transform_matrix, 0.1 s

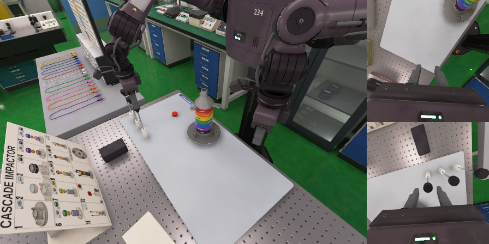R 600 -125 230, 0 -1 -100, -18 -98 1, 46. L 389 299 263, 0 0 -100, -91 -41 0, 35. Base. Camera 728 465 652, -36 -62 -70, -82 56 -7
right matrix: 0.983 -0.183 0.000 0.600 -0.183 -0.983 -0.006 -0.125 0.001 0.006 -1.000 0.230; gripper: 0.046
left matrix: 0.412 -0.911 0.002 0.389 -0.911 -0.412 0.000 0.299 0.001 -0.002 -1.000 0.263; gripper: 0.035
base: 0.000 0.000 0.000

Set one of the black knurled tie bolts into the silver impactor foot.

right matrix: 0.983 -0.182 0.002 0.600 -0.182 -0.983 0.002 -0.124 0.002 -0.002 -1.000 0.217
left matrix: 0.412 -0.911 0.002 0.390 -0.911 -0.412 0.000 0.299 0.001 -0.002 -1.000 0.263
